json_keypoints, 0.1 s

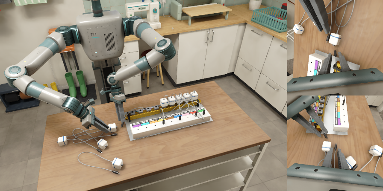R 633 -99 61, 6 57 -82, 99 -11 0, 20. L 569 -1 47, 40 -1 -92, -87 -34 -37, 29. Base. Camera 1502 -71 949, -77 18 -62, 27 96 -5
{"right": {"points": [626.0, -166.9, 159.2, 613.6, -96.6, 60.7, 653.3, -101.1, 60.6]}, "left": {"points": [521.7, 0.6, 157.5, 548.2, -9.0, 38.4, 590.3, 7.3, 56.4]}, "base": [0.0, 0.0, 0.000]}

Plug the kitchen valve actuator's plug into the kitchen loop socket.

{"right": {"points": [625.8, -167.0, 159.3, 613.4, -96.8, 60.7, 653.1, -101.2, 60.7]}, "left": {"points": [526.3, 0.1, 145.1, 553.1, -9.7, 26.1, 595.1, 6.7, 44.1]}}
